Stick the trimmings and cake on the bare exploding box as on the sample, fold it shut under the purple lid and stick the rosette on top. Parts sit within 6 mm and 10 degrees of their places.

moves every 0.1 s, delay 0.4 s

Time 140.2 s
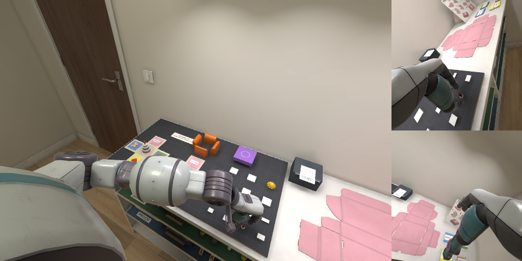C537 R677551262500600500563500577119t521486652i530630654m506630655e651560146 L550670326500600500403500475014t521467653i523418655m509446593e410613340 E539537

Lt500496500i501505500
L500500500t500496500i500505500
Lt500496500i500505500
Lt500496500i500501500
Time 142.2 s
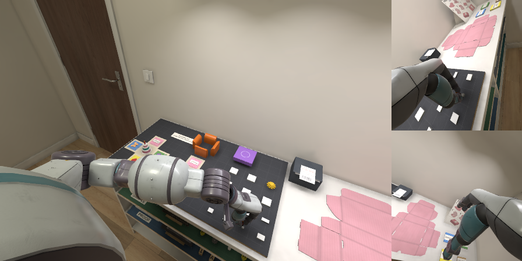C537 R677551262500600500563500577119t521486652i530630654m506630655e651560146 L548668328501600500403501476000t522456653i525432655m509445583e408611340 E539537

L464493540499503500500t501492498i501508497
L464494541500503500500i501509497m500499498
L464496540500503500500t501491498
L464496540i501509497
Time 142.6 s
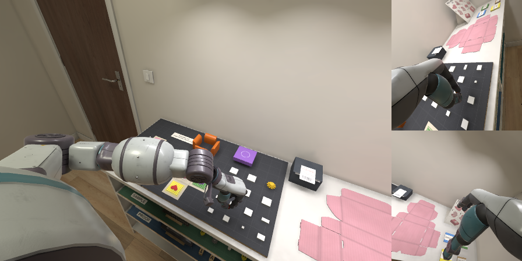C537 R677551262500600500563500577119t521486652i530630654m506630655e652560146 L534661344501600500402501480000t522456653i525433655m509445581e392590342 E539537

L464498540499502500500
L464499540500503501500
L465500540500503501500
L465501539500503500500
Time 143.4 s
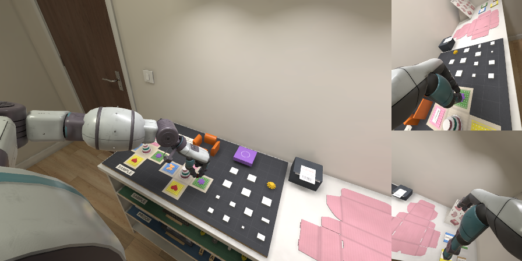C537 R677551262500600500563500577119t521486652i530630654m506630655e651560146 L506659376500600500401500487000t521456653i525433655m509444579e378568339 E539537

L494503507
hold
hold
hold
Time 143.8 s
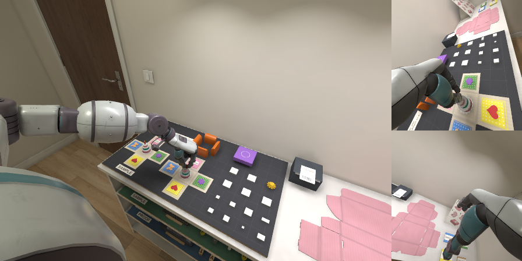C537 R677551262500600500563500577119t521486652i530630654m506630655e652560146 L495659389501600500400501490000t521456653i525433655m509444579e376565338 E539537

L500502499500500499500
L500504499
L500505499
L500504500501500500500
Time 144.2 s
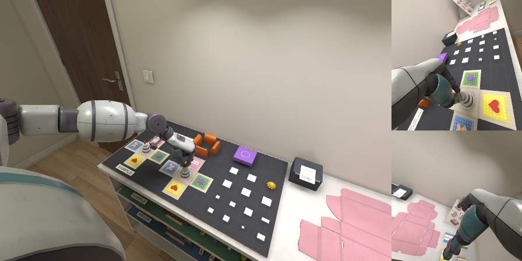C537 R677551262500600500563500577119t521486652i530630654m506630655e651560146 L493660391500600500400500491000t521456653i525433655m509444579e376565338 E539537

L500505500t503491497
L500506500
hold
hold
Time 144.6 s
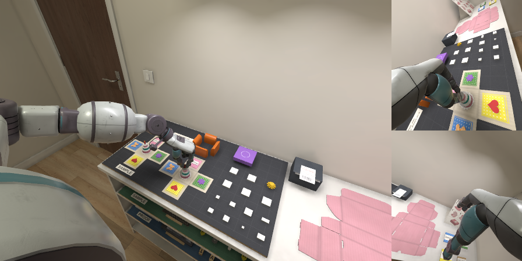C537 R677551262500600500563500577119t521486652i530630654m506630655e651560146 L493662390501600500400501491000t521456653i525433655m509444579e376565338 E539537

hold
hold
L500502500t501496499i501504499
L500501499t500499500i500500501
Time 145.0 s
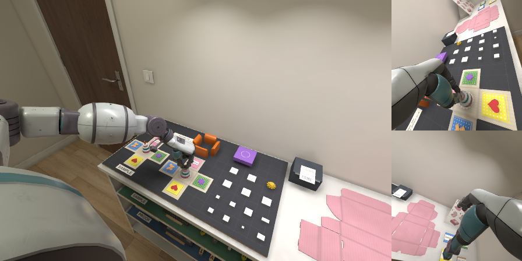C537 R677551262500600500563500577119t521486652i530630654m506630655e651560146 L493663391501600501400501491000t522456653i525433655m509444579e376566338 E539537

L500500499t500501500i500499500
L500499500
Lt501501500i500499499
L500499501499500500500
L500499501494500500500t500505500i499495500m500500501
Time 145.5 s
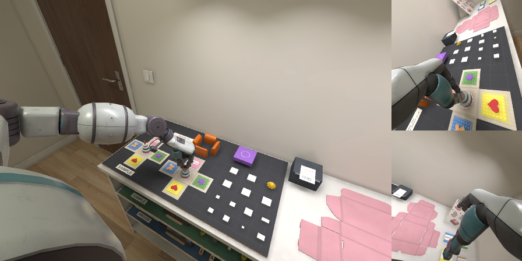C537 R677551262500600500563500577119t521486652i530630654m506630655e651560146 L493663390501600500400501491000t522457653i525432656m509444579e376566338 E539537

L499499502489500499500t499509500i498489500m500501506
L499500504484500498500t499511500i498486500m500502508
L499501505481500498500t500512500i499487500m500501505
L499501505480500498500t500511500i498488500m500502505e516519509
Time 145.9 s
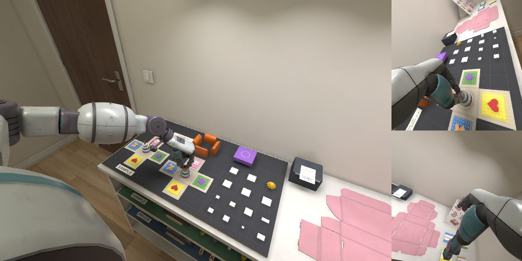C537 R677551262500600500563500577119t521486652i530630654m506630655e651560146 L493662390501600499400501491000t522458653i525431655m509444579e376566338 E539537

L499502504482500499500t500511500i498489500m500502505
L500506502489500499500t500511500i499489500
L500510500t500508500m500500503
L500513499t500504500i500496500m500498503
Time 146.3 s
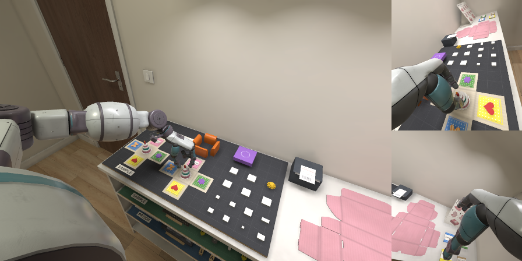C537 R677551262500600500563500577119t521486652i530630654m506630655e651560146 L493662391503597476400501491021t521471653i523415655m509446586e380572340 E539537

L499514500t500501500
L500515500t500499500
L500515500
L500513500
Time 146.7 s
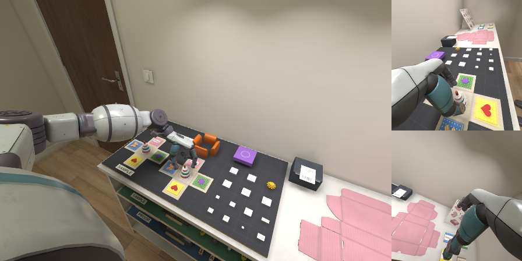C537 R677551262500600500563500577119t521486652i530630654m506630655e651560146 L493665391505593463400501491038t521483653i521403655m509447591e384577342 E539537

L500511500
L500508500
L500506500
L500503500
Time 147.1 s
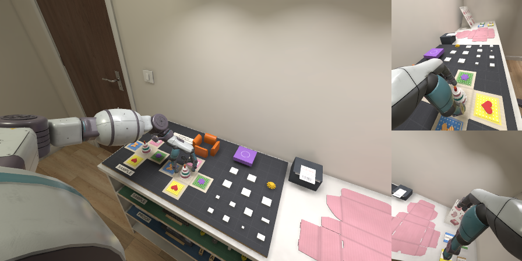C537 R677551262500600500563500577119t521486652i530630654m506630655e651560146 L492671391504593463400501491038t521483653i521403655m509446593e386581342 E539537

hold
L500501500
hold
Lt500498500i500502499
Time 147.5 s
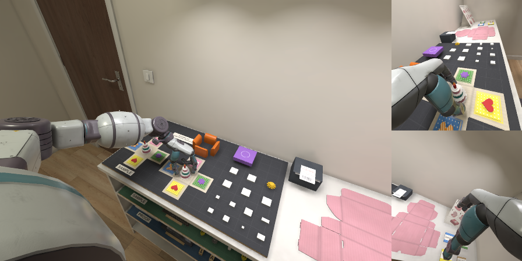C537 R677551262500600500563500577119t521486652i530630654m506630655e651560146 L493674391504593463400501491038t521483653i521403655m509446593e387583342 E539537

L501500500t500495500i500505500
L501500501499500501500i500505500
Lt500496500i500504500
Lt500496500i501505500
Li500505500
L500500500t500496500i500505500
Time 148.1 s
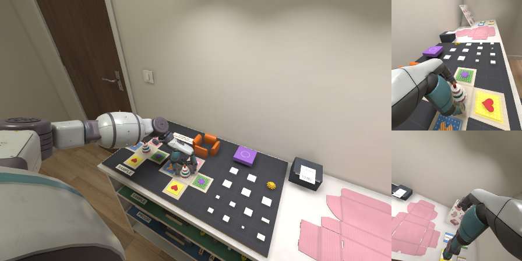C537 R677551262500600500563500577119t521486652i530630654m506630655e651560146 L493674391504593463400501491034t521480653i521406655m509446593e387583342 E539537

Lt501500500i500501500
Lt501496499i501505499m500500498
Lt501491498i501509498m500501496
Lt501488498i502511498
Li501510498m500500496
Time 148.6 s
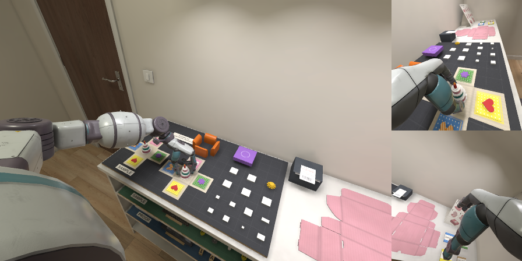C537 R677551262500600500563500577119t521486652i530630654m506630655e651560146 L493674391504593462400500491027t521476653i522411655m509446593e388583342 E539537

Li501511498m500500496
Lm500500496
Lm500500496
hold
Lm500500496
